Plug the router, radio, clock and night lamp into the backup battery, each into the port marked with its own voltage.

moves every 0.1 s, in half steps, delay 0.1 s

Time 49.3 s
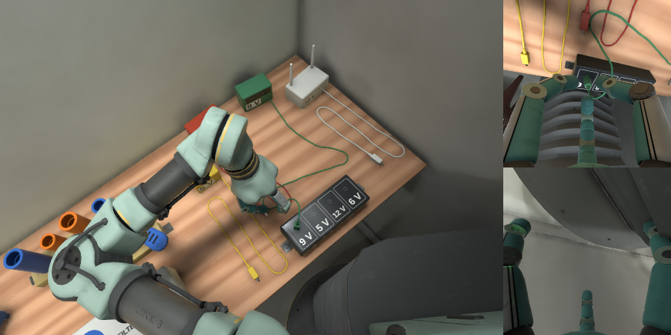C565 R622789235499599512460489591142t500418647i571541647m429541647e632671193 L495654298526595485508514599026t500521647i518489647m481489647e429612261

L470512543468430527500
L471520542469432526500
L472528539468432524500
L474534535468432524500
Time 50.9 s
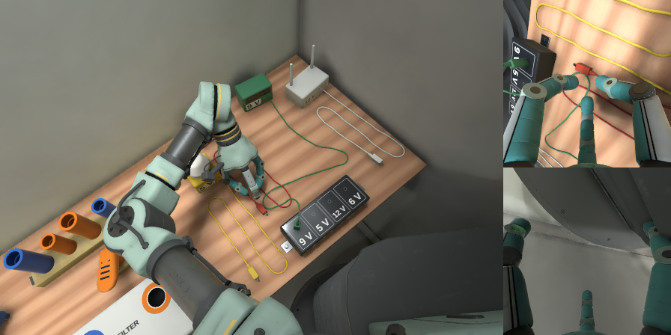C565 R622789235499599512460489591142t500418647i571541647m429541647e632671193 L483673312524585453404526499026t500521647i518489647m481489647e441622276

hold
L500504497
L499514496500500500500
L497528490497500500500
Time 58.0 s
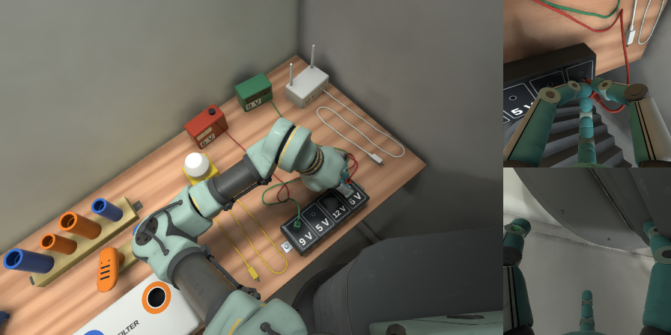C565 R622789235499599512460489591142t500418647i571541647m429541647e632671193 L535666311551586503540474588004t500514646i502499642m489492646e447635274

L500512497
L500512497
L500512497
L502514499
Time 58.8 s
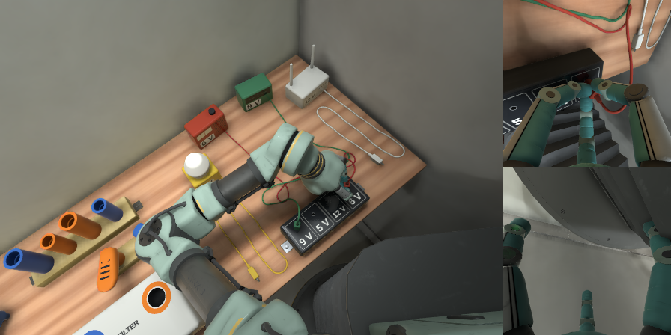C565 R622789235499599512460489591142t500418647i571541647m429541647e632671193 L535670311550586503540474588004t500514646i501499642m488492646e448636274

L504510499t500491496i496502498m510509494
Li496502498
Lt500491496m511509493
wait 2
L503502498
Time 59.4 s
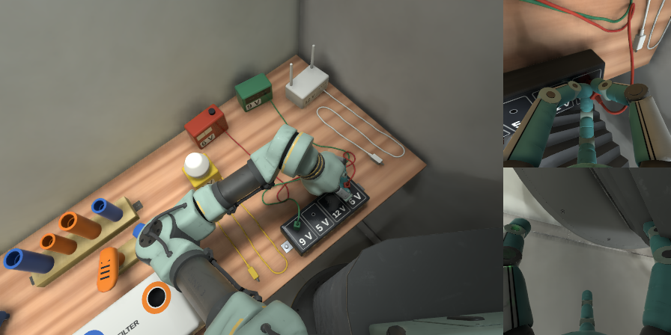C565 R622789235499599512460489591142t500418647i571541647m429541647e632671193 L535671311550586503540474588003t500514645i501499642m488492645e448637273

L503498498
L502496499
L502492499
hold
Lt500493497i498502499m509508495
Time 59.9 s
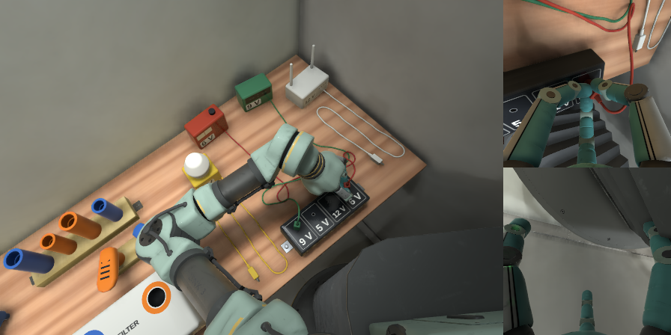C565 R622789235499599512460489591142t500418647i571541647m429541647e632671193 L535671311550587503540474588004t500514645i501499642m488492645e448636274

Lt500494497i499501499m507508495
Lt500493497i498502499m509509495
Lt500491496i496502498m510509494
Lt500493497i497502498m508507495
L502494499500500503500t500498499i499501499m503503498
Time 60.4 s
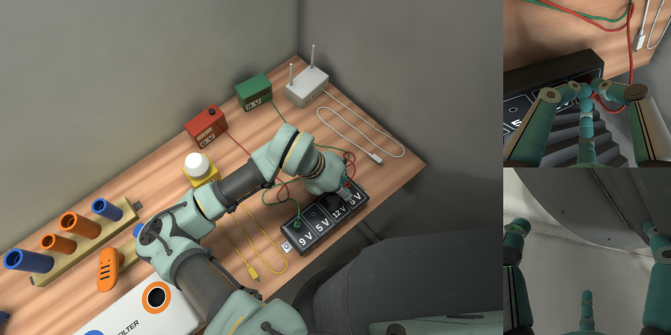C565 R622789235499599512460489591142t500418647i571541647m429541647e632671193 L535671311550587503540474588004t500514646i501499643m488492646e448636274

L502494499500500507500t500501500i501500500m499500500
L503494498500500513500t500502500i502499500m498499500
L503494498500500517500t500504500i503498500m497499500
L503496498500500517500t500504499i504497500m496498499
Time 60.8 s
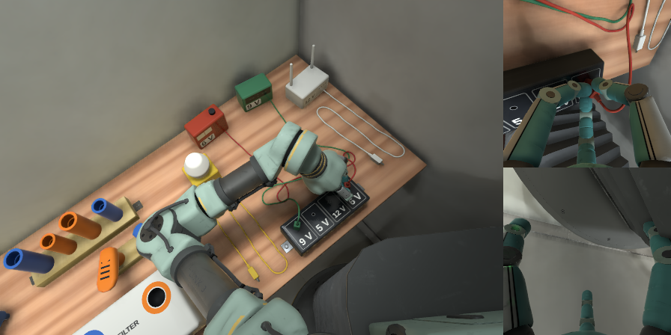C565 R622789235499599512460489591142t500418647i571541647m429541647e632671193 L535670311547588503541475588007t500515646i502499643m487490646e449635276

L503496498500500513500t500506500i512493502m495498500
L502492499499500508500t500503500i512493503m497500500
L497486500t500501501i511494503m498500501
L494474499t500500501i507496503m499501501
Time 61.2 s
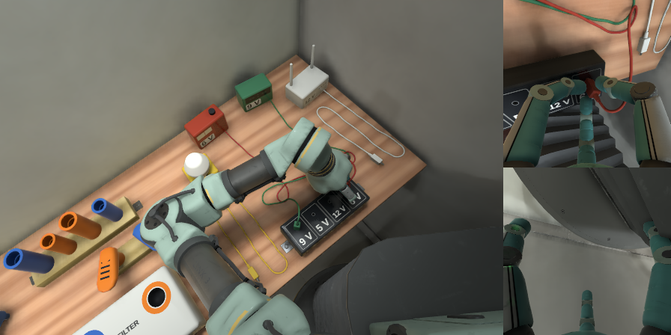C565 R622789235499599512460489591142t500418647i571541647m429541647e632671193 L535670311540592503543479588020t500521646i511494644m483489646e451633280

L493464500498498501500
L491452504496492501500i502499501
L493444510490480503500
L498442521479462508500
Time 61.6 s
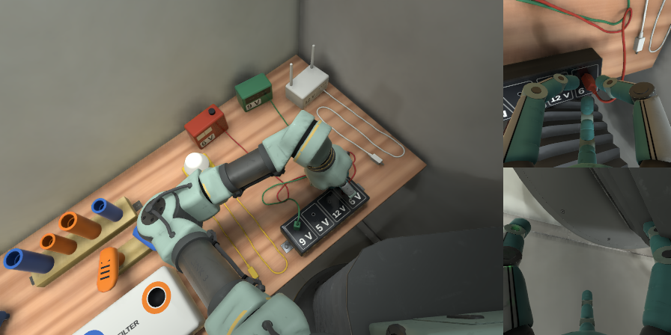C565 R622789235499599512460489591142t500418647i571541647m429541647e632671193 L534665312539592502542480589026t500521647i518490647m482490647e451629282

L507444530471446512500
L519454541464434515500
L525466546464430515500
L531480551462430516500e572486559
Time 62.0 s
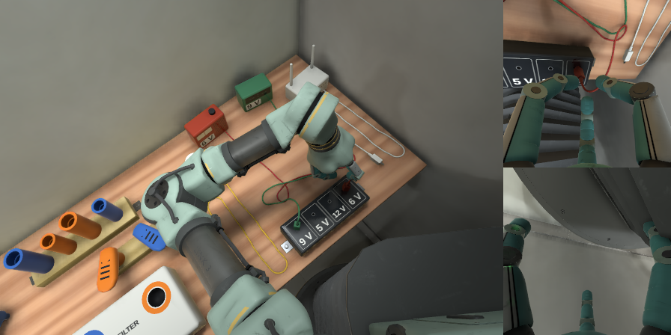C565 R622789235499599512460489591142t500418647i571541647m429541647e632671193 L534656317533594498516496599026t500521647i518490647m482490647e455624290

L533492553462430516500
L535504553462430516500
L537512552465428517500
L539520548465430517500
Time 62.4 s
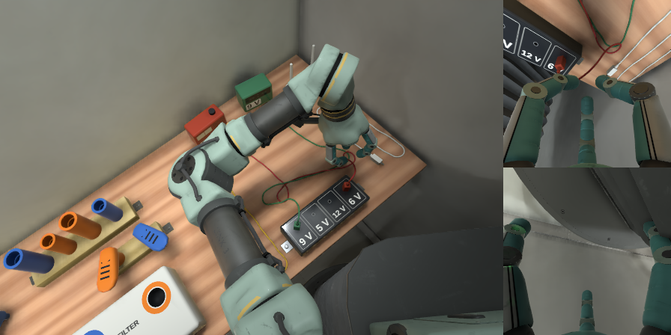C565 R622789235499599512460489591142t500418647i571541647m429541647e632671193 L539654325527596490479516596026t500521647i518490647m482490647e467622299

L538524547465430517500e567498532
L537528542464430515500e562500526
L536532541464430515500
L535536536464428515500
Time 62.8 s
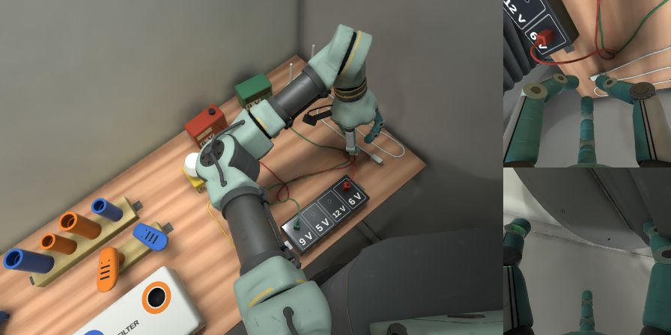C565 R622789236499599512460489591142t500418647i571541647m429541647e632671193 L545657333524595479440531574026t500521647i518490647m482490647e479621305

L535540533464430515500e561510514
L532544526464430515500
L528544521465430517500
L520540513465428517500
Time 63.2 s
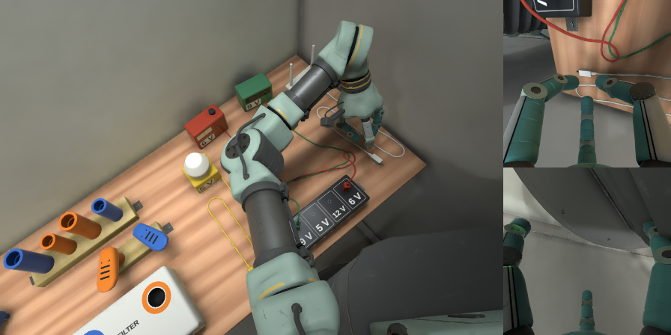C565 R622789236499599512460489591142t500418647i571541647m429541647e632671193 L552665340527591468411537528026t500521647i518490647m482490647e490623307

L514534505466432515500e528522497
L507526500471444512500e514516495
L503516498479460508500
L503508498488478504500
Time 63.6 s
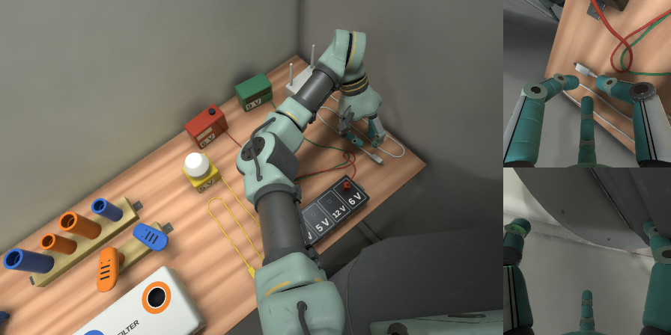C565 R622789235499599512460489591142t500418647i571541647m429541647e632671193 L555672341533586462406529484026t500521647i518490647m482490647e495627307

L500502497496490501500
L500498497
hold
hold
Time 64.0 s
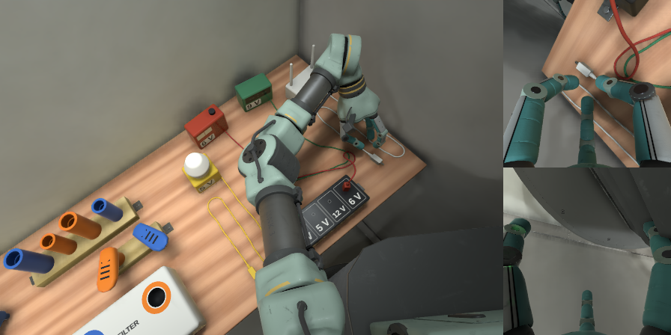C565 R622789235499599512460489591142t500418647i571541647m429541647e632671193 L556673341536585460407526473026t500521647i518490647m482490647e495628306

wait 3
L499496498
hold
hold
L501502494499500498500
L504508492495500496500
L511518484491500492500
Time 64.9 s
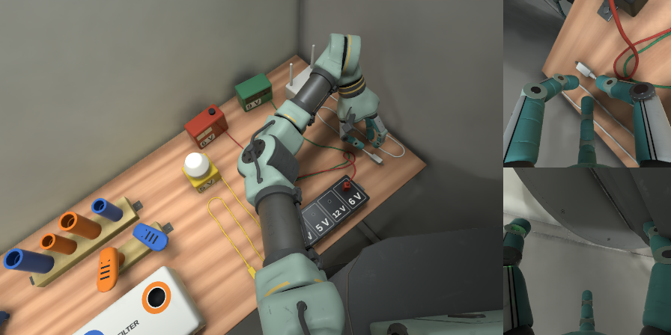C565 R622789235499599512460489591142t500418647i571541647m429541647e632671193 L556673341536584460408527473026t500521647i518490647m482490647e495628306

L516524481489500488500
L518530477488500487500
L519532476485500486500
L514528479487500490500
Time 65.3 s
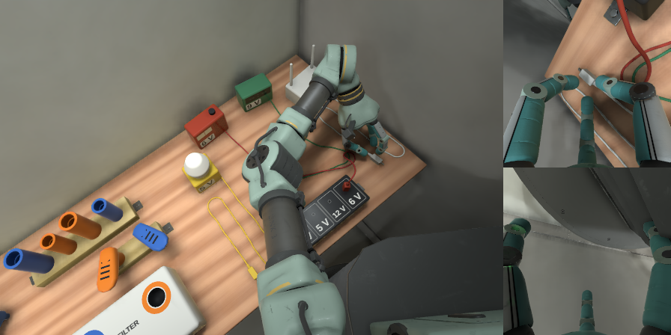C565 R622789235499599512460489591142t500418647i571541647m429541647e632671193 L558677338541579455409531471026t500521647i518490647m482490647e497631305

L512524483491500492500
L507516490
L506514491
L504510492
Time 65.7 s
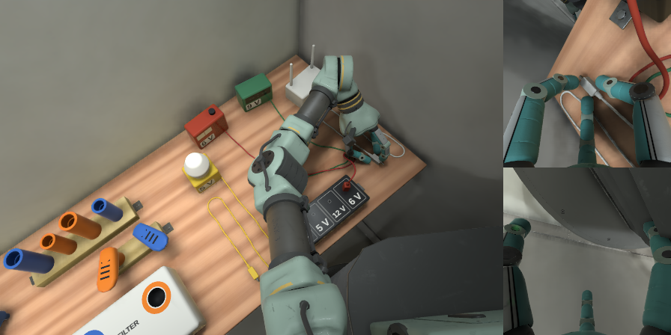C565 R622789235499599512460489591142t500418647i571541647m429541647e632671193 L561682336545574451411533469026t500521647i518490647m482490647e499635304

L502508493
hold
hold
Lt500497501i496502500m504503500
hold
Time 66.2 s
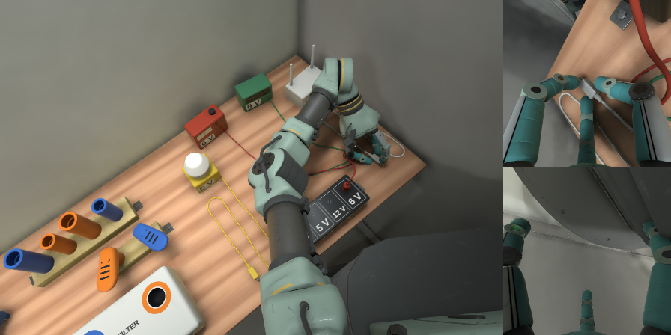C565 R622789235499599512460489591142t500418647i571541647m429541647e632671193 L561682335545574451411533469024t500519646i518490647m482489647e500635303

Lt500497501i496502500m504503500
Lt500496501i496503500m504503500
Lt500501501i496503500m500501500
Lt500502500i496503500m499500500
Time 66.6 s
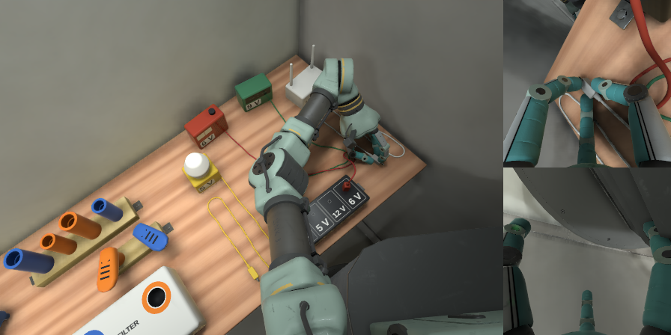C565 R622789235499599512460489591142t500418647i571541647m429541647e632671193 L561683335545574451411533469015t500514647i513492647m486491647e500636303

Li495503500
L500502497i495502500
Li495502500
Lt500498499i496502497m504503498
Lt500495498i492504495m508505496
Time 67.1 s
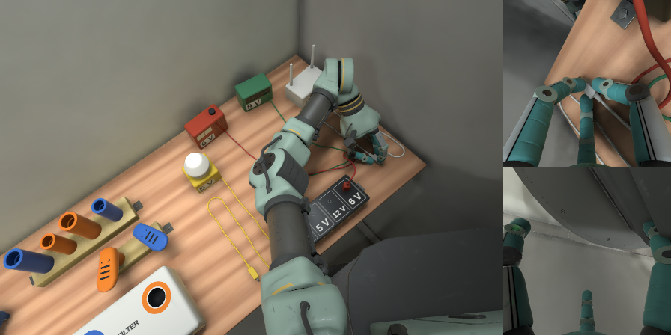C565 R622789235499599512460489591142t500418647i571541647m429541647e632671193 L561683335545574451411534469013t500516646i509495648m485491647e500636303

hold
hold
hold
L498498497t500495498i491504495m507505496
L498492497501502502500i490505495m508506496
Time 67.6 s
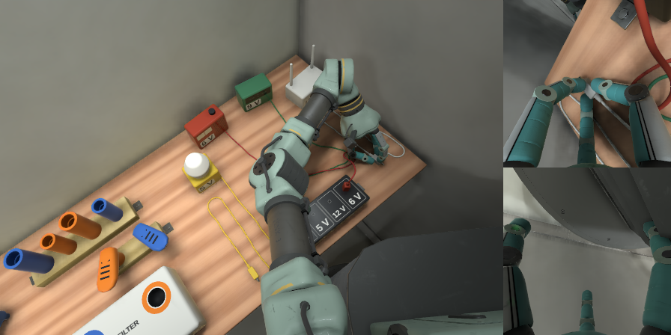C565 R622789235499599512460489591142t500418647i571541647m429541647e632671193 L561683335545574450411534469011t500514646i510495647m487492646e500636303

L498480497506508498500t500494497i490505494m509506495
L495466496512518493500t500493497m511507494
L492452493526534485500t500494497i497502498m509507495
L490440490537548479500i501500500
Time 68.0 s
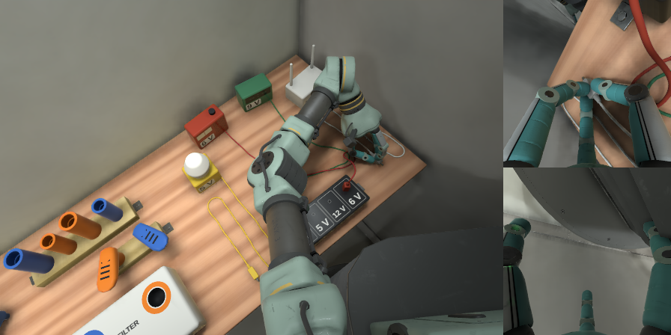C565 R622789236499599512460489591142t500418647i571541647m429541647e632671193 L561681335544575450410535472006t500514645i504498644m488492646e499635304

L485428484545558476500i501500501m508508495
L479422478546562475500
L473420470545564473500
L467422467545564473500
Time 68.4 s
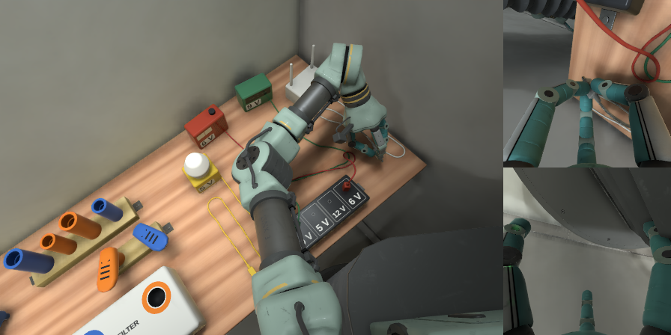C565 R622789235499599512460489591142t500418647i571541647m429541647e632671193 L559670333540581457414549512006t500514645i504498644m488492646e491630305

L462426463545564473500t500493497m507509495e437472493
L458430461545564473500
L453436458545562473500
L449440456546562475500
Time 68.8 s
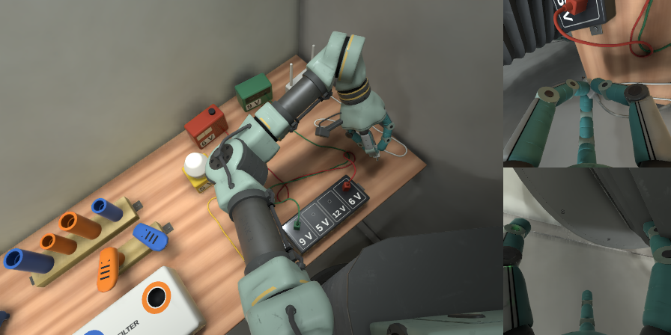C565 R622789235499599512460489591142t500418647i571541647m429541647e632671193 L553657327538586465435552556006t500514646i504498644m488492646e480625303

L447446453546562475500i501500501m507510495
L444452449545562476500
L441462445544564475500
L438472444545564473500t499492496m508510494
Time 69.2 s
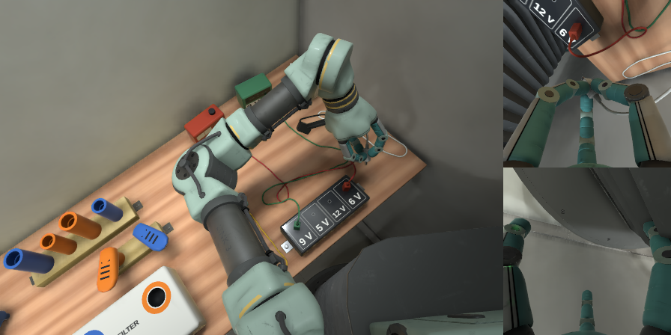C565 R622789235499599512460489591142t500418647i571541647m429541647e632671193 L544648320540588475469538587007t500514646i505498645m488492646e466621299

L435492444545564473500t499490495i499501499m510511493
L436510445545562473500t499489495i497502498m511512492
L443532451545562473500t499489494m511513491e425526411
L453550458545562473500t499489494
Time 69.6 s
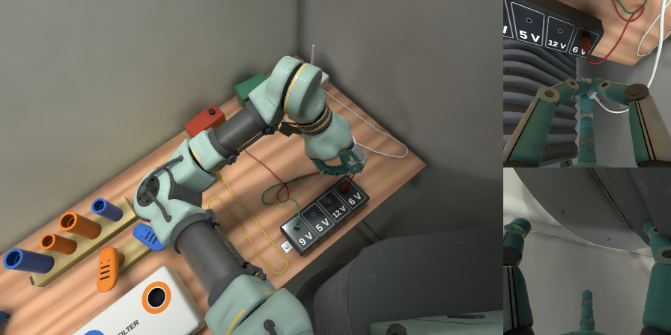C565 R622789235499599512460489591142t500418647i571541647m429541647e632671193 L534645312545588482504518598007t500514645i505498645m488492646e451620287

L466564468545564473500t499490495m511513492
L476566478545562476500t499490495i498501499
L488562487537550479500
L494552492526536485500
